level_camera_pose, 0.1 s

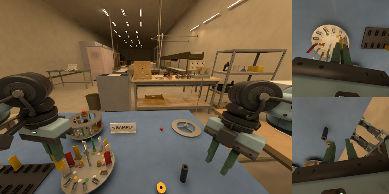R 204 279 195, -24 96 -13, 53 1 -85, 28. L -267 268 212, -1 100 -1, -99 0 16, 5. Base. Camera 433, 0 35 94, 100 0 0
R551570299476596487553501415028 L433567303499600499401500516005 B500500500

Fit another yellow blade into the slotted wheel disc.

L434577303499600499402500519000
